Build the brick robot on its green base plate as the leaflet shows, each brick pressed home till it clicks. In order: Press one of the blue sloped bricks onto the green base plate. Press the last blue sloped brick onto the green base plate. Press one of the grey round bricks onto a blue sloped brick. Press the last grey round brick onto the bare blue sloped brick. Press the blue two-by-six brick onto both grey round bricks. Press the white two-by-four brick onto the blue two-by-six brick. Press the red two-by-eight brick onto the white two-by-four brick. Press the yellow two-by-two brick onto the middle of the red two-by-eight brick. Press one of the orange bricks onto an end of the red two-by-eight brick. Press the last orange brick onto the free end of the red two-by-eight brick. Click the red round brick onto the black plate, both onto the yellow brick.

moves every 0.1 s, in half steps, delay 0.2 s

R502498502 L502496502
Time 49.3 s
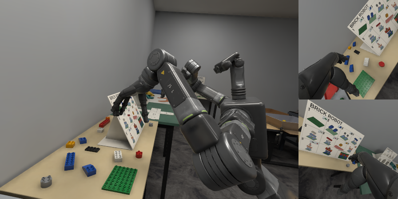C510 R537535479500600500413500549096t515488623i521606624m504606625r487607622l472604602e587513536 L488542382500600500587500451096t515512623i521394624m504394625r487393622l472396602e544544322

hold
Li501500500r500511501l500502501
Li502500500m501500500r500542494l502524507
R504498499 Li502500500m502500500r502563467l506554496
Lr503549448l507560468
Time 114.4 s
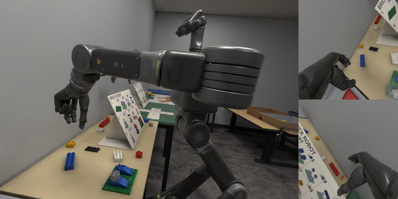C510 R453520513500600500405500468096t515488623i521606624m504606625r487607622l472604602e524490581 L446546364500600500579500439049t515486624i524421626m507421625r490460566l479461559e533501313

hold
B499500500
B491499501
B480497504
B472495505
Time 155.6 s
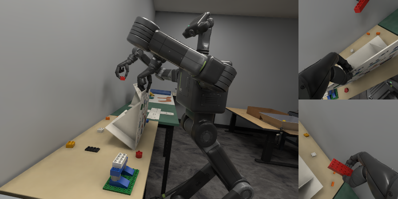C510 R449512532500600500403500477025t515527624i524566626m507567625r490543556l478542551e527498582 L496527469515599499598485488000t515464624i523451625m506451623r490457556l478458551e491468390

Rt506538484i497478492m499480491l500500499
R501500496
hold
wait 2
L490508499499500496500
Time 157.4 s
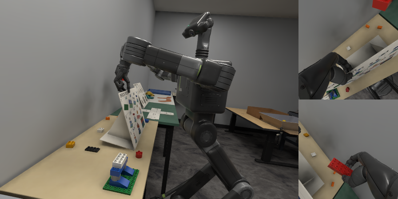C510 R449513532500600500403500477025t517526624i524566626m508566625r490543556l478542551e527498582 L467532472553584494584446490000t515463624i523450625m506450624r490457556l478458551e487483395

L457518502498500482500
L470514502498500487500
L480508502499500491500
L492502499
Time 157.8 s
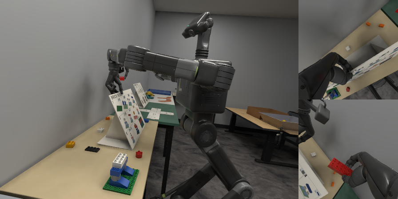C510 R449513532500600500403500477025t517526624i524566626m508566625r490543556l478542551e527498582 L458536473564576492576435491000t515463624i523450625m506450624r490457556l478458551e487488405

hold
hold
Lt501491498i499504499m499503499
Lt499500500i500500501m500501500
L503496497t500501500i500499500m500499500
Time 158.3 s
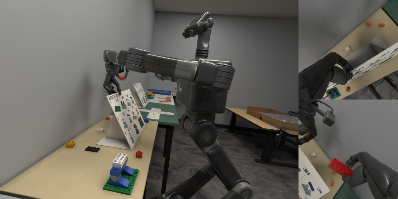C510 R449512532500600500403500477025t517526624i524566626m508566625r490543556l478542551e527498582 L456536474566574492574433491000t515463624i523450625m506450624r490457556l478458551e487489410

Lt500501500i500498500m500498500
Lt500501499i500498499m500497499
L503496499t500502500i500497500m500497500
L498490499t500508500i500487500m500489501r500502503l501502502
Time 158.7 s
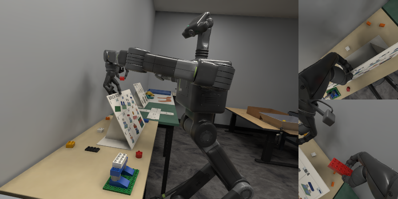C510 R449513532500600500403500477025t517526624i524566626m508566625r490543556l478542551e527498582 L456536473566574492574433491003t515466624i524448626m506448624r490457556l478458551e487489410

L494482500t500513500i500483500m500484501r500503504l500501503
L488472498t500517500i500481500m500481501r500502507l500502506
Rt503538483 L483462494502502501500t500514500i500485500m500484501
Re502498501 L480460472502506505500t500507500r500501503l500500502e503472492
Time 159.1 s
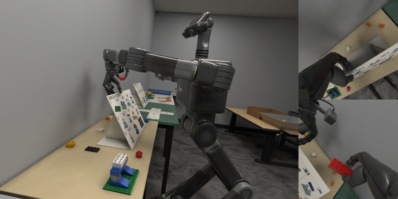C510 R449513532500600500403500477025t517526624i524566626m508566625r490543556l478542551e527498582 L455535474566574492574433491021t515473624i524437625m506437624r490459558l478460553e488489411

L480464442500512511500i500496500r500500502l501500502
L478474404502520518500r500500502
L479482376505524523500r500500502
L481490360509528524500l500500501e505492347
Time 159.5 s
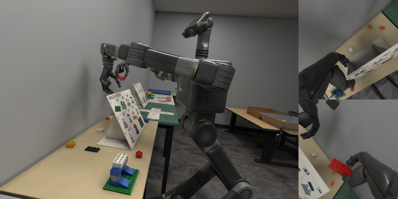C510 R449513532500600500403500477025t517526624i524566626m508566625r490543556l478542551e527498582 L451528468563577490576436488049t515486624i524422625m506422625r490460564l478460557e488484408

L484496357509530524500
L487502356510530525500
L488506358510530525500
L489514356511530523500e554526364
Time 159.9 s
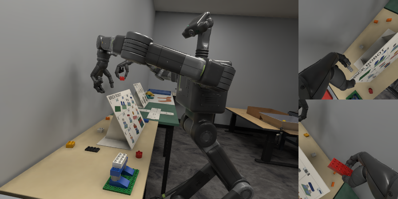C510 R449513531500600500403500477025t517526624i524566626m508566625r490543556l478542551e527498582 L445526442547587483581450470049t515486624i524422625m506421625r490460566l479461559e489482379

L487516356514530522500
L487520356514530520500
L487524354516530520500
L489528356516530520500
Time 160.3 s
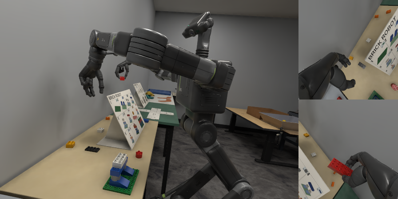C510 R449512532500600500403500477025t517526624i524566626m508566625r490543556l478542551e528498582 L441529409526595483579469447049t515486624i524422625m506421625r490460566l478461559e503490345

L488530358517528519500e577540425
L487532366517526517500e563534446
L489532380516524516500e549534462
L491528404512520513500e534528476
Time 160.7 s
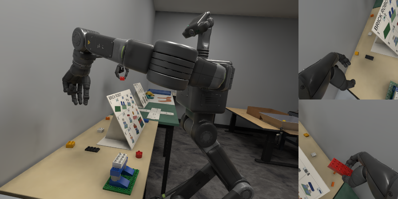C510 R449513532500600500403500477025t517526624i524566626m508566625r490543556l478542551e528498582 L438535384511599490571485431049t515486624i524422625m506421625r490460566l478461559e514497332

L493524428509516510500
L495514454506510506500
L497508472503506503500
L500502487
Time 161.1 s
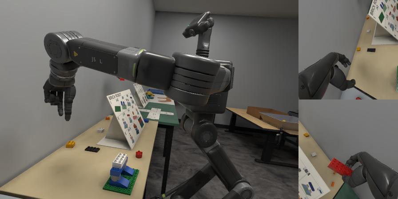C510 R449513532500600500403500477025t517526624i524566626m508566625r490543556l478542551e528499582 L436541364501600498561498421049t515486624i524422625m506421625r490460566l478461559e522503326

hold
hold
hold
Rt503538484i497480493
hold
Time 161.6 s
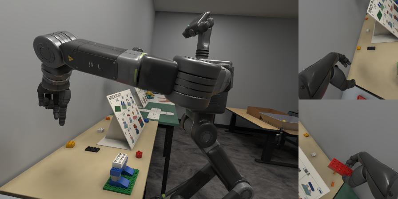C510 R449512532500600500403500477025t517526624i524566626m508566625r490543556l478542551e528498582 L435542360500600500559500419049t515486624i524422625m506421625r490460566l478461559e522504326

L501498503
hold
hold
hold
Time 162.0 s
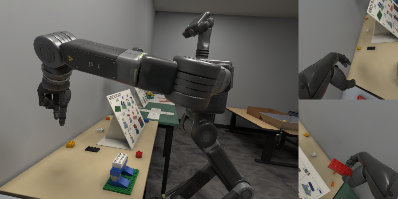C510 R449512532500600500403500477025t516526624i524566626m508566625r490543556l478542551e527498582 L435542360500600500559500419049t515486624i524422625m506421625r490460566l478461559e522504326

B500504501
B502516505
B504531509
B505541512
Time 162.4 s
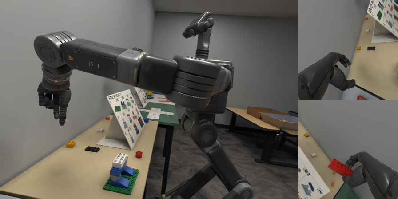C510 R449513531500600500403500477025t516526624i524566626m508566625r490543556l478542551e527498581 L435542360500600499559499419049t515486624i524422625m506421625r490460566l478461559e522504326

B505540512
B504531510
B501515505
hold
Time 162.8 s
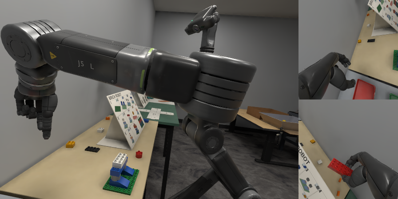C510 R446512507500600501404500474025t516526624i524566626m508566625r490543556l478542551e522498565 L438543336500600501562500422049t515486624i524422625m506421625r490460566l478461559e526504309

hold
hold
hold
hold
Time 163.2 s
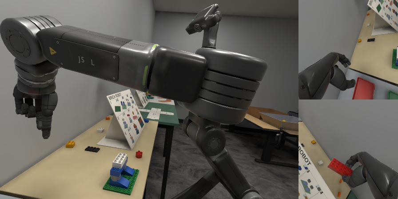C510 R446513509500600499404500474025t516526624i524566626m508566625r490543556l478542551e523498561 L439541338500600499562500422049t515486624i524422625m506421625r490460566l478461559e527504305

hold
hold
hold
hold
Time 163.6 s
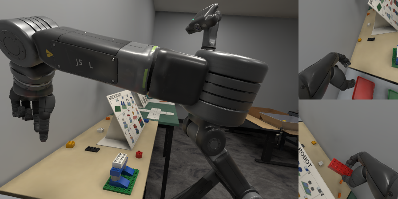C510 R446512507500600500404500473025t516526624i524566626m508566625r490543556l478542551e522498561 L439543335500600500562500422049t515486624i524422625m506421625r490460566l478461559e527504305

hold
R508500480500502500500
R518502455
R532504418500506500500
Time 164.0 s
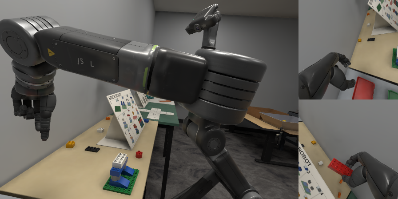C510 R446513507500600500404500474025t516526624i524566626m508566625r490543556l478542551e522498561 L439542336500600500562500422049t515486624i524422625m506421625r490460566l478461559e527504305

R541506391498510499500
R548510373498510499500
R548514366498512499500
R547520366500512500500e400496426
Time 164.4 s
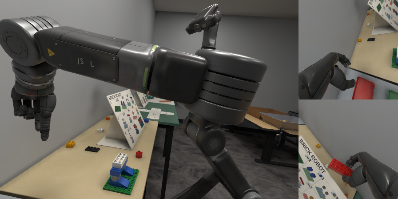C510 R452514490500600499402500478025t516526624i524566626m508566625r490543556l478542551e515499558 L439542336500600500562500422049t515486624i524422625m506421625r490460566l478461559e527504305

R543526364501510498500e396492409
R540532365499508497500e400496398
R536538366498506499500e411484392
R532548371498504499500e427470390
